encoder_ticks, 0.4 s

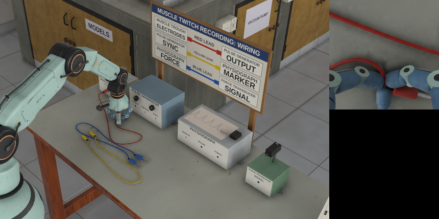R joints -14 61 67 2 41 -35, 612 168 0, 7 7 -100, 67 74 9, 5, tips 0 -9 133, 9 5 133, -11 6 133. Torso joints 289. Base. Camera -457 -1175 1308, 57 57 -59, 71 -71 1
1893,2739,2805,2068,2518,1646,5,0,-9,133,9,5,133,-11,6,133,289,0,0,2048

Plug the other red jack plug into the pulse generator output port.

1893,2742,2803,2068,2518,1645,0,0,-5,131,3,1,129,-6,4,129,289,0,0,2048
